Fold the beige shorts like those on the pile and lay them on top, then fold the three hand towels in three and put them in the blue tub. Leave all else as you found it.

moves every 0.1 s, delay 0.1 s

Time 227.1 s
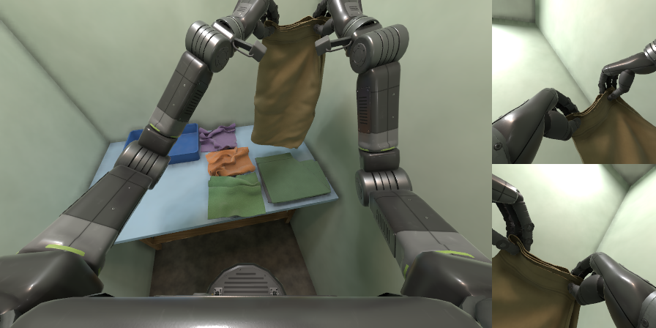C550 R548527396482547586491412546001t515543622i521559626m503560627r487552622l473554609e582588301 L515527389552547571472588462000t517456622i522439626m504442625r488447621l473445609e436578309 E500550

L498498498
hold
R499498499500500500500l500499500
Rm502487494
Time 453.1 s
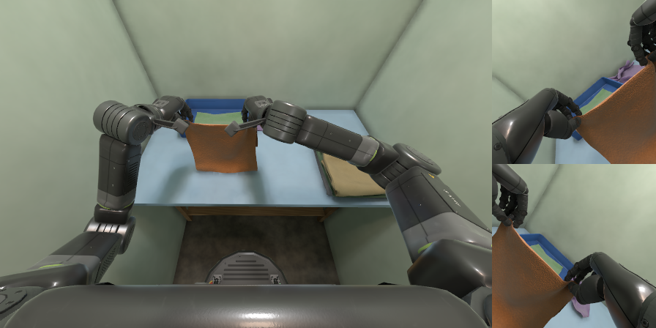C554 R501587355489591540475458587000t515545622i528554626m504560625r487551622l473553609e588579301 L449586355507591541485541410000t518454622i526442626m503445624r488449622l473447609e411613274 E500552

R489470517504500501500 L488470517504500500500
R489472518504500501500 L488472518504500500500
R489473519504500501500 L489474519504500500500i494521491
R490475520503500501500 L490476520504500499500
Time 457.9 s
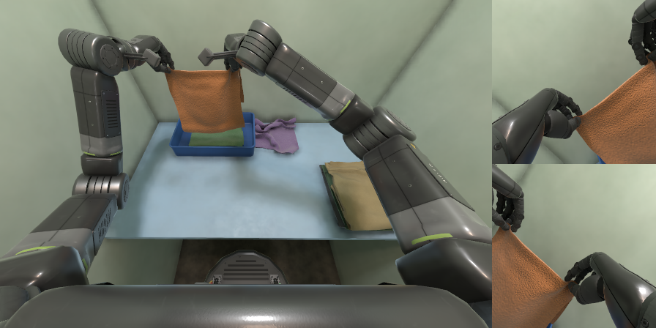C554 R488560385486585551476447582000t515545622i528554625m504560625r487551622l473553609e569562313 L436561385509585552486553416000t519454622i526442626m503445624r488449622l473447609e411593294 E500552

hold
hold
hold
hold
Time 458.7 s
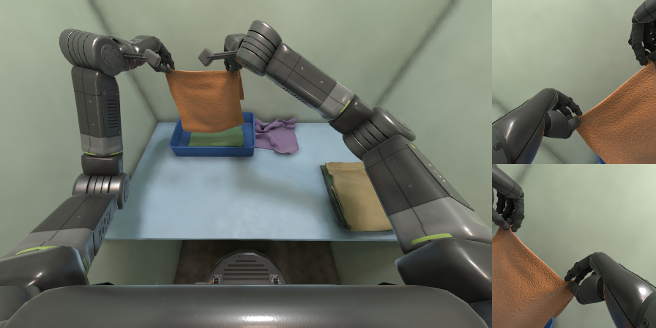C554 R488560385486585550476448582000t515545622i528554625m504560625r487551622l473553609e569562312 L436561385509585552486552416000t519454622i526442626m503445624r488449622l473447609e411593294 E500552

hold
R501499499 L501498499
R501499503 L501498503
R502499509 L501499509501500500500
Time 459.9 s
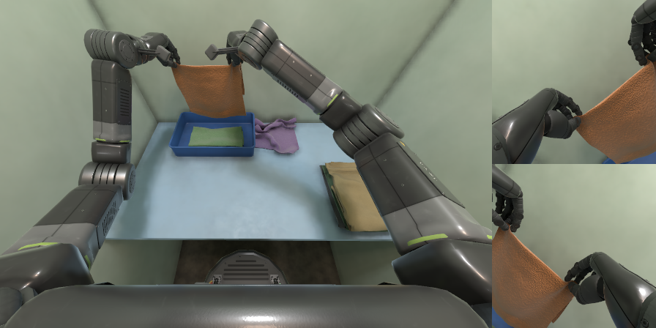C554 R488563401485584552476446581000t515545621i528554625m504560625r487551622l473553609e563562312 L436564401509584553486554417000t519454622i526442626m503444624r488449622l473447609e415589298 E500552

R501509520 L501508520
R501510519 L501510519
R501511517 L501510517
R502510514 L501510514
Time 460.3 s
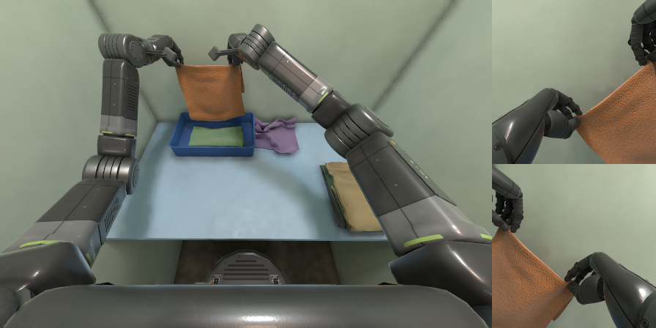C554 R488567409485584552477446581000t515545621i528554625m504560625r487551622l473553609e558561313 L436567409509584553486554417000t519454622i526442626m503444624r488449622l473447609e418586301 E500552

R502508510 L501508510
R502506507 L501505507
R501502503 L501501503
hold
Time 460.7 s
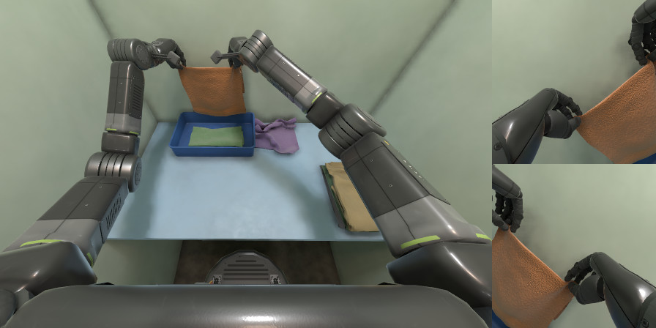C554 R488570414485584552477446581000t515545621i528554625m504560625r487551622l473553609e555562313 L436571413509584554486554417000t519454622i526442626m503444624r488449622l473447609e420585302 E500552

hold
L501499499
hold
hold
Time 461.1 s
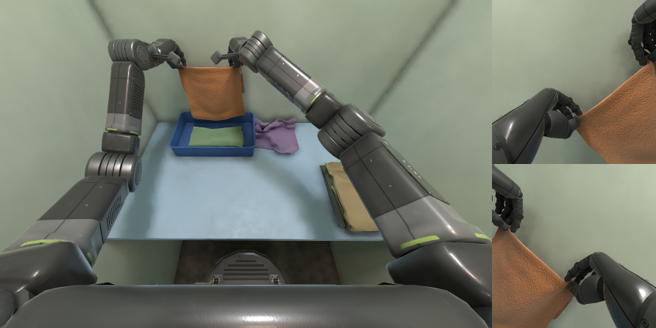C554 R488570414485584552477445581000t515545621i528554625m504560625r487551622l473553609e554562313 L436571414509584554486554417000t519454622i526442626m503444624r488449622l473447609e420585302 E500552

hold
R502499498
hold
hold
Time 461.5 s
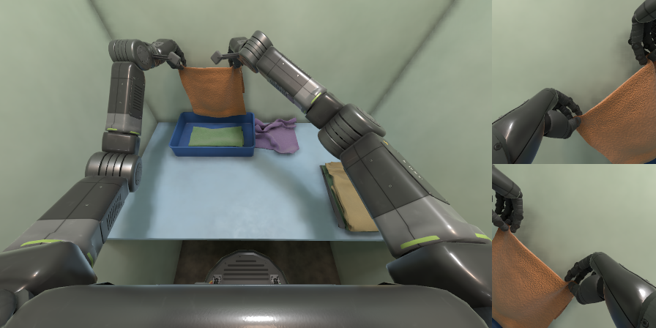C554 R488570414485584552477445581000t515545621i528554625m504560625r487551622l473553609e555562313 L436571414509584554486554417000t519454622i526442626m503444624r488449622l473447609e420585302 E500552

hold
hold
hold
hold
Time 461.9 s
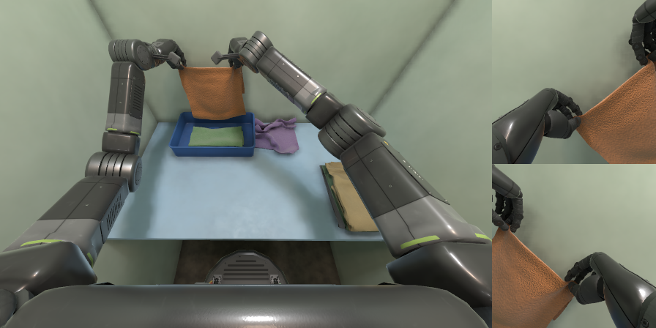C554 R488570414485584552477445581000t515545621i528554625m504560625r487551622l473553609e555562313 L436571414509584554486554417000t519454622i526442626m503444624r488449622l473447609e420585302 E500552

hold
hold
hold
hold
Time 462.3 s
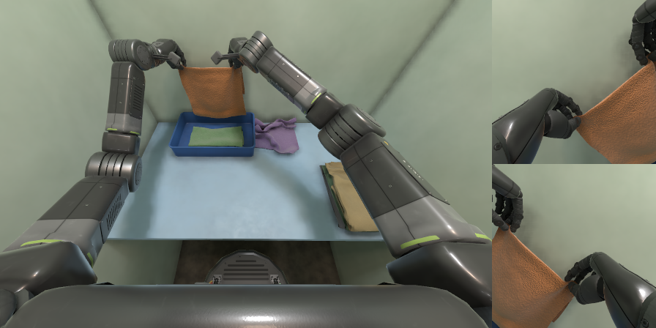C554 R488570414485584552477445581000t515545621i528554625m504560625r487551622l473553609e555562313 L436571414509584554486554417000t519454622i526442626m503444624r488449622l473447609e420585302 E500552

hold
hold
hold
hold
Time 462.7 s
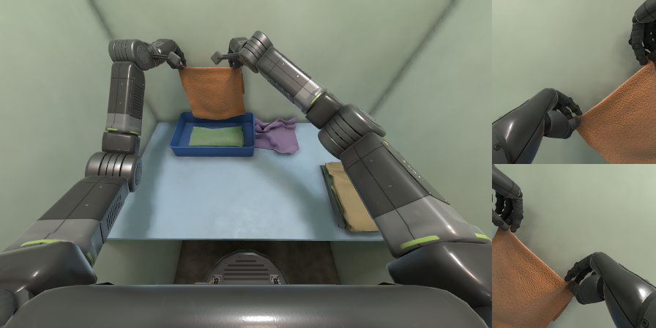C554 R488570414485584552477445581000t515545621i528554625m504560625r487551622l473553609e555562313 L436571414509584554486554417000t519454622i526442626m503444624r488449622l473447609e420585302 E500552

hold
hold
hold
hold
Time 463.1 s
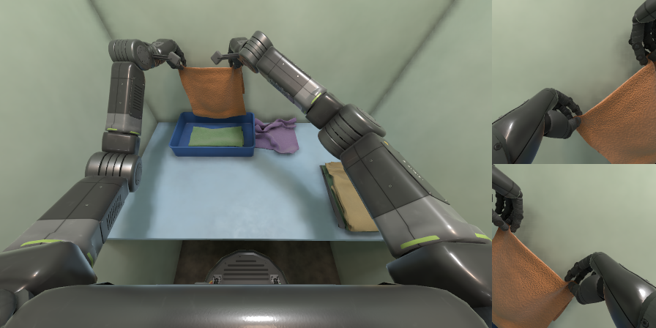C554 R488570414485584552477445581000t515545621i528554625m504560625r487551622l473553609e555562313 L436571414509584554486554417000t519454622i526442626m503444624r488449622l473447609e420585302 E500552

hold
hold
hold
R501502496 L500500496
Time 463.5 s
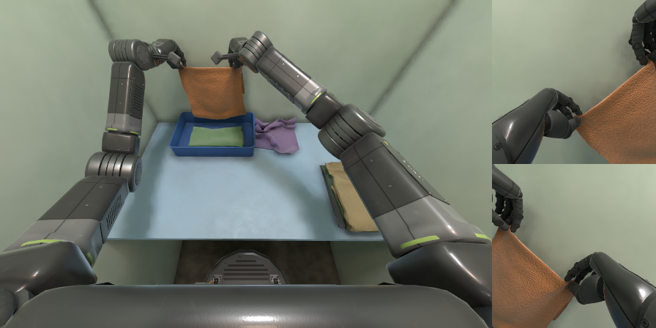C554 R488570414485584552477445581000t515545621i528554625m504560625r487551622l473553609e555562313 L436571414509584554486554417000t519454622i526442626m503444624r488449622l473447609e420585302 E500552

R501506493e504502501 L500502493
R500511490499499500500 L499506489499500500500
R500514487 L500508486
R500516485498500499500 L500511485498500500500
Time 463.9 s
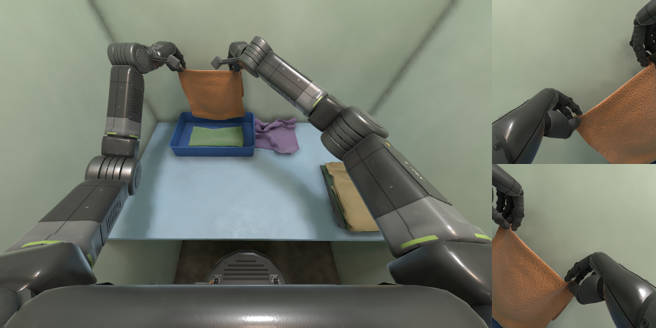C554 R488574411484584552476446581000t515545621i528554625m504560625r487551622l473553609e557563312 L435573411509584553486554417000t519454622i526442626m503444624r488449622l473447609e419587301 E500552

R501516484497500499500 L501513484497500500500
R501514483497500499500 L501514484496500501500
R501515483496500499500 L501515483496500501500
R501514483496500499500 L501514483497500501500
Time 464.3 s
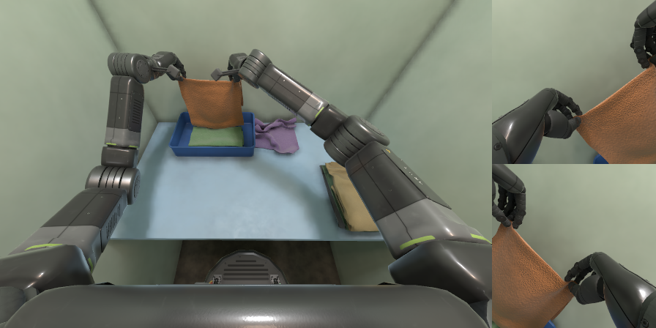C554 R488580405486586549476449583000t515545622i528554625m504560625r487551622l473553609e560568312 L435579405508586550486551415000t519454622i526442626m503445624r488449622l473447609e417592297 E500552

R501514483497500499500 L501514483497500500500
R501514483497500499500 L501514483497500500500
R501514483497500499500 L501514483497500501500
R501514483497500499500 L501514484497500501500
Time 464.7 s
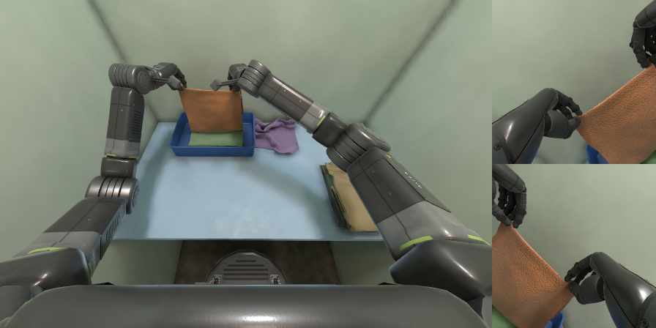C554 R488586399487588545475453585000t515545622i528554625m504560625r487551622l473553609e563572310 L436585399508588546486547413000t519454622i526442626m503445624r488449622l473447609e415597293 E500552

R501514483497500499500 L501514484497500501500
R502515484497500499500 L501514484497500500500
R501515484497499499500 L501514484497500500500
R501515484497499499500e506506497 L501515484497500501500
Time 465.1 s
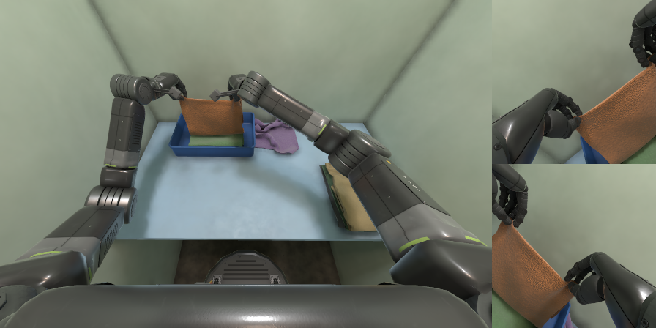C554 R488593393488590542475457587000t515545622i528554625m504560625r487551622l473553609e565576309 L436591393507590543485544411000t519454622i526442626m503445624r488449622l473447609e413602288 E500552

R501515484497500499500e506506497 L501515484496500501500
R502514485497500499500e505506497 L501515484
R501516484497500499500e504508496 L501515484496501500500
R501515485497500499500 L501515484496500501500
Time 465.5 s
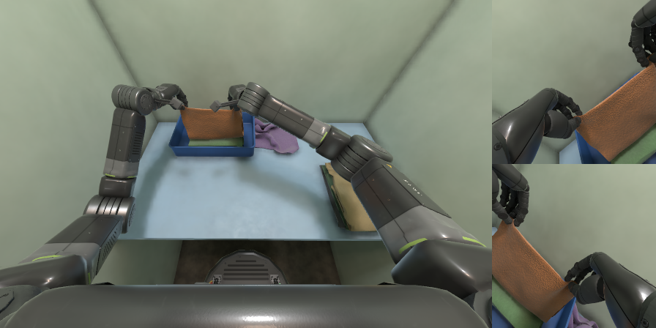C554 R488599387489592538474461588000t515545622i528554625m504560625r487551622l473553609e567579308 L436598386507592539485540410000t519454622i527442626m503445624r488449622l473447609e412606284 E500552

R501515485496500499500 L501514485496500501500
R501514486496500499500 L501515486497500501500
R501512487497500500500 L501511488497500501500
R501509490498500500500 L501509490497500501500
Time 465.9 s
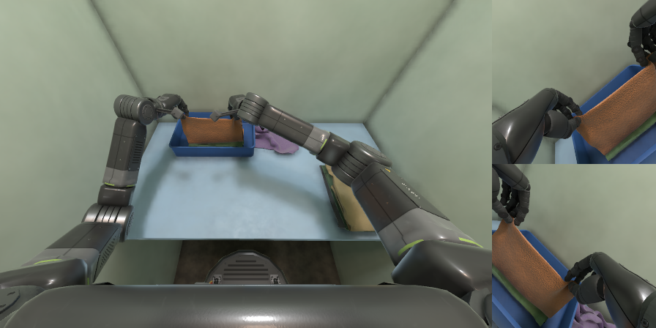C554 R488606381490594533473465590000t515545622i528554625m504560625r487551622l473553609e569582306 L436604381506594535485535408000t519454622i526442626m503445624r488449622l473447609e410609279 E500552

R501506493498500499500 L501505493
L501503496
hold
hold
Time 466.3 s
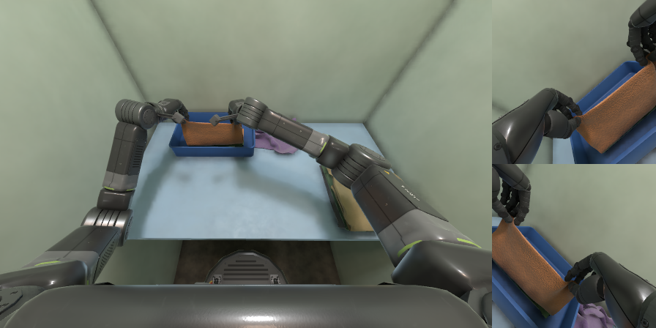C554 R488608379491595531473467591000t515545622i528554625m504560625r487551622l473553609e569584306 L436607379505594533484533407000t519454622i526442626m503445624r488449622l473447609e410610277 E500552

hold
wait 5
R501503500499500500500 L500503500498500500500
R501507501498500500500 L500508502
R501509507 L501511508497500500500
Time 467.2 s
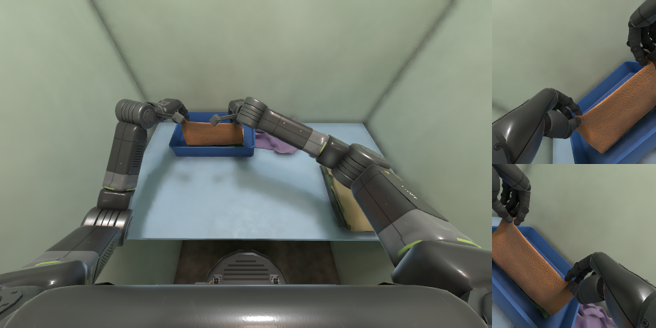C554 R488609379491595531473468591000t515545622i528554625m504560625r487551622l473553609e569584306 L436607379505595532484532407000t519454622i527442626m503445624r488449622l473447609e410610277 E500552

R501508513498500500500 L501510513498500501500
R501508519 L501508519498500501500
R501508523498500500500 L501508522
R501509523 L501508523498500500500
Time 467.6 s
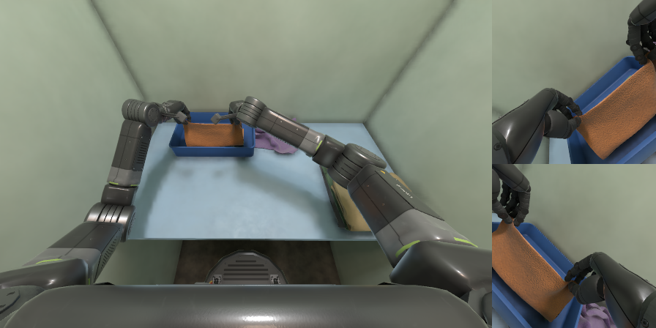C554 R488613384491596528473471592000t515545622i528554625m504560625r487551622l473553609e566584306 L435612384505596529484529406000t519454622i527442626m503445624r488449622l473447609e412609280 E500552

R500509521498500499500 L500509521498500501500
R500510520 L500511520498500501500
R501511519499500500500 L501512519
R502514518499500500500 L501514518499500500500
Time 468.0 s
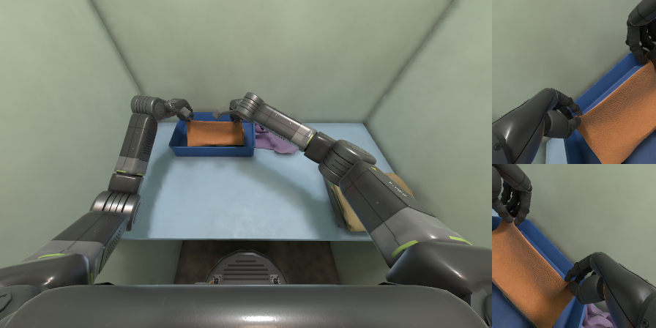C554 R488617393492596525473473593000t515545622i528554625m504560625r487551622l473553609e559582307 L435616393505597526484526405000t519454622i526442626m503445624r488449622l473447609e415605286 E500552

R502515517499500500500 L501514516499500500500
R501516515499500500500 L501516514499500501500
R500518513499500500500 L501517514
R500519511e481493502 L501519512
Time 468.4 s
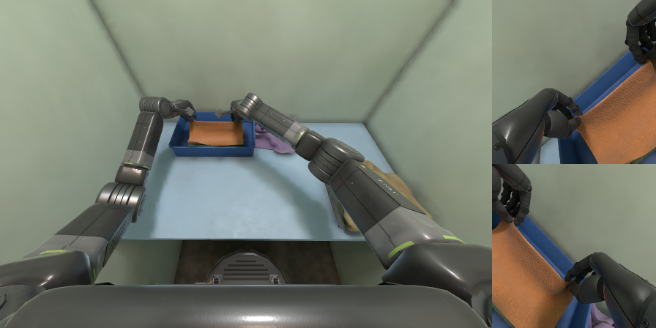C554 R488623400493597524473475593000t515545622i528554625m504560625r487551622l473553609e552581308 L435623400505597524484524404000t519454622i526442626m503445624r488449622l473447609e419602290 E500552

R501519510e481491502 L501519511500500500500
R502517509e481492501 L500518508
R501516506e479495499 L501515506
R502512504e483497499 L501512504
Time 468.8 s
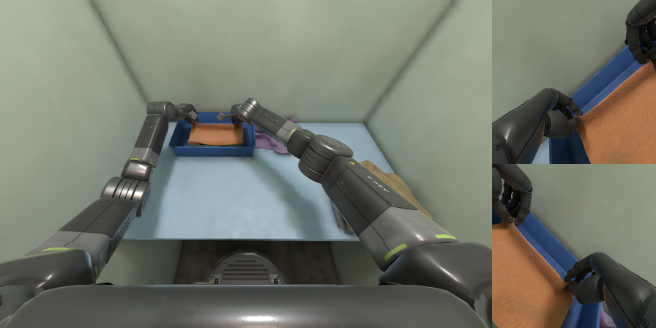C554 R488631405493597523473476593000t515545622i528554625m504560625r487551622l473553609e545578308 L435631404504597523483523404000t518454622i526442626m503445624r488449622l473447609e422600293 E500552

R501507502 L501508502
R501504500 L501504500
hold
hold
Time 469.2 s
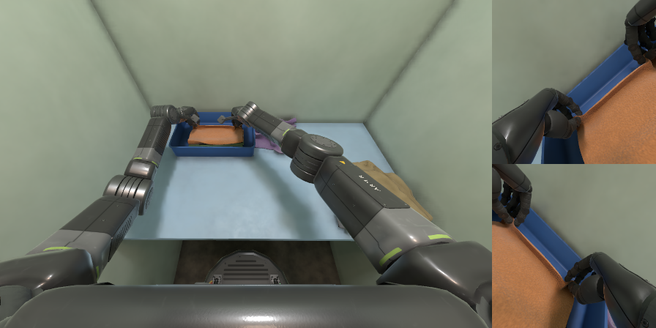C554 R488635406493597523473476593000t514545621i528554625m504560625r487551622l473553609e540577308 L436635406504597523483524404000t518454622i526442626m503445624r488449622l473447609e423600294 E500552

hold
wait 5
R501499499501500500500 L500499500501500500500
R501499500502500500500 L500499502502500500500
R501499501503500500500 L500499503503499500500
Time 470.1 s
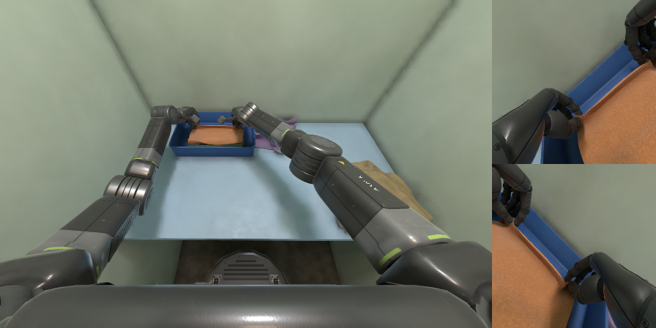C554 R488635407493597523473475593000t514545621i528554625m504560625r487551622l473553609e540578308 L436635406504597524483524404000t519454622i526442626m503445624r488449622l473447609e423600294 E500552

R501499503504500501500 L501499505504499499500
R502499503505500501500 L501500504505500499500
R502499503504500501500 L500499504505500499500
R502499502503500501500 L500499503
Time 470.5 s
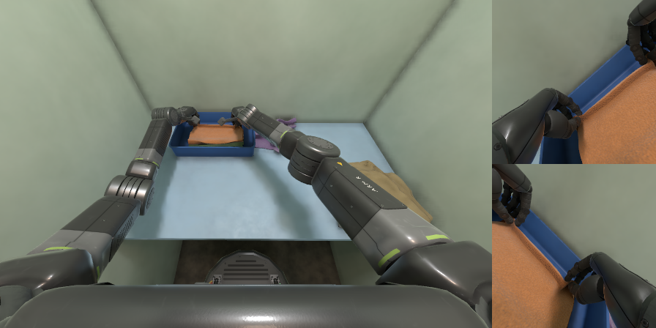C554 R487636408492596528473471592000t514545621i528554625m504560625r487551622l473553609e539578307 L435635408505596528484529406000t519454622i526442626m503445624r488449622l473447609e424600294 E500552

R501499501502500501500 L501498502502500500500
R502499500502500500500
hold
L501499499
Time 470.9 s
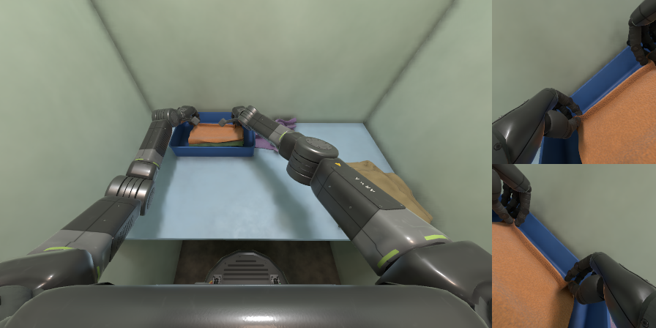C554 R488636410491595531473468591000t514545621i528554625m504560625r487551622l473553609e538579307 L435635409505595532484532407000t519454622i527442626m503445624r488449622l473447609e424600294 E500552

hold
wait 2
Rt504522489i492485493 Lt500478488i493519492
R502498498t502510496i493492496m500494498r500503500l499503500 Lt499490495i494512495m501502499r500497500l499497500
Rt501495502i495499499m500498500r500506500l500506500 L501498499t498505501i496504498m501498501r500494500l500495500
